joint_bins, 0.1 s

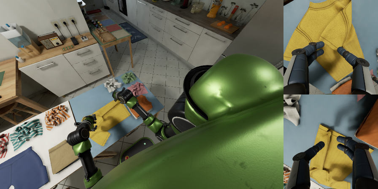R joints -14 -5 117 8 -58 161, 530 -108 903, 28 -1 -96, -84 -48 -24, 32, tips 0 -25 145, 12 24 146, -12 24 146. L joints -8 -17 128 18 -59 150, 458 140 907, 28 -2 -96, 80 -54 25, 34, tips 0 26 145, 12 -25 147, -12 -25 147. Torso joints 645. Base. Camera 89 -40 1637, 43 -31 -85, -58 -82 0

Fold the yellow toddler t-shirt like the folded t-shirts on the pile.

128 128 133 130 117 128 64 128 128 128 128 128 128 128 128 128 129 129 132 131 116 125 68 128 128 128 128 128 128 128 128 128 128 128 128 128
